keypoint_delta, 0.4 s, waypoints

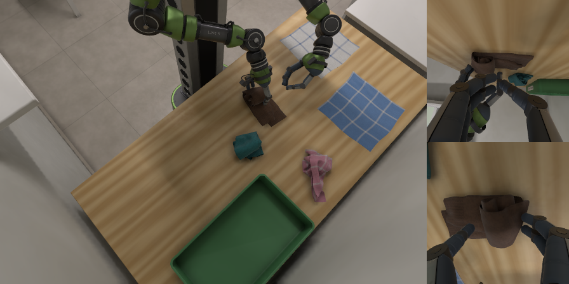R 185 926 533, 7 99 -11, -53 13 84, 80, tips 0 -49 146, 12 48 146, -12 48 147. L 296 878 546, -69 61 -39, 49 0 -87, 4, tips 0 11 146, 12 -10 147, -12 -10 147. Base. Camera 1750, 1 94 33, 100 -1 0

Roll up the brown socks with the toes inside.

R499517502502501497497501505t500499500i500500500m500500500 L500499499501501497497501505t500501500i500500500m500500500 B500499500
